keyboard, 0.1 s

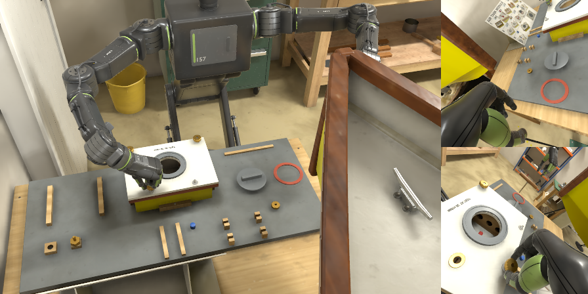R -194 950 811, 0 100 0, 97 -1 26, 10, tips 15 30 124, 15 64 125, 7 45 62, -10 43 56, -22 42 51. L 368 904 998, 0 100 -1, 54 1 84, 22, tips 15 -21 124, 15 -73 125, 7 -43 74, -10 -40 66, -21 -39 60. Base. Camera 1095, 1 70 71, 100 -1 0

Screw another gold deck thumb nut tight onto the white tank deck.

R> f1 x10 L> x1
